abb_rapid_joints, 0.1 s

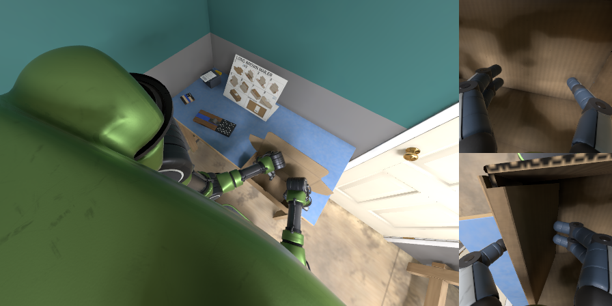R joints -23 -5 93 -37 -101 -67, 406 -152 883, 5 2 -100, 3 100 2, 52, tips 0 -34 137, 12 35 139, -12 35 139. L joints -26 2 85 -27 -97 -67, 446 75 881, 3 -20 -98, 4 98 -20, 105, tips 0 61 145, 12 -61 146, -12 -60 147. Torso joints 794. Base. Camera 77 38 1779, 34 28 -90, 64 -77 0
T_ROB_R: MoveAbsJ [-23.3,-5.0,92.5,-36.8,-101.3,-66.7], vmax, fine, tool0;
T_ROB_R: g_MoveTo 51.7;
T_ROB_R: Set_thumb [0.0,-33.9,136.8];
T_ROB_R: Set_index [11.5,35.0,138.6];
T_ROB_R: Set_middle [-11.5,34.8,138.6];
T_ROB_L: MoveAbsJ [-25.6,2.4,85.5,-27.2,-97.3,-67.1], vmax, fine, tool0;
T_ROB_L: g_MoveTo 105.0;
T_ROB_L: Set_thumb [0.0,61.3,145.4];
T_ROB_L: Set_index [11.5,-61.1,146.4];
T_ROB_L: Set_middle [-11.5,-60.3,146.5];
Set_torso [794.0];
Set_base [0.0,0.0,0.0];

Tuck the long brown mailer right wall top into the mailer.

T_ROB_R: MoveAbsJ [-24.5,-3.8,88.7,-39.4,-101.5,-65.1], vmax, fine, tool0;
T_ROB_R: g_MoveTo 51.3;
T_ROB_R: Set_thumb [0.0,-34.0,136.4];
T_ROB_R: Set_index [11.5,34.2,138.5];
T_ROB_R: Set_middle [-11.5,34.4,138.4];
T_ROB_L: MoveAbsJ [-24.0,1.7,84.8,-24.7,-94.3,-68.0], vmax, fine, tool0;
T_ROB_L: g_MoveTo 106.7;
T_ROB_L: Set_thumb [0.0,63.0,145.6];
T_ROB_L: Set_index [11.5,-60.8,146.5];
T_ROB_L: Set_middle [-11.5,-59.9,146.8];
Set_torso [793.0];
